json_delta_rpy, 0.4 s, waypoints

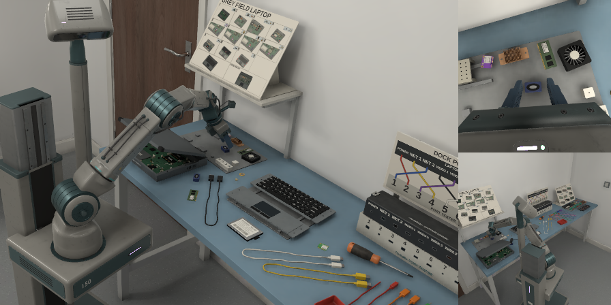R 92 718 47, 20 45 -87, 91 -41 0, 46. Base. Camera 1124 -801 1013, -49 73 -48, 80 59 8

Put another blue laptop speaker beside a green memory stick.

{"arm": {"position": {"x": -2.3, "y": 3.6, "z": -21.3}, "rotation": {"roll": 0.0, "pitch": 0.0, "yaw": -0.5}}}
